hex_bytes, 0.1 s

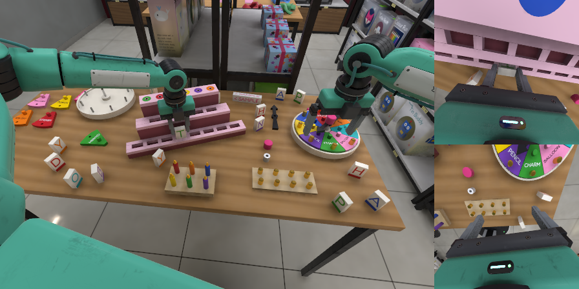R 307 407 421, 0 100 0, 100 0 2, 110. L -131 517 540, -2 100 0, 96 2 28, 42. Base. Camera 1392, 0 74 67, 100 0 0

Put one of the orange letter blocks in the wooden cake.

8008008008008008000008008007E0800800800877800800800
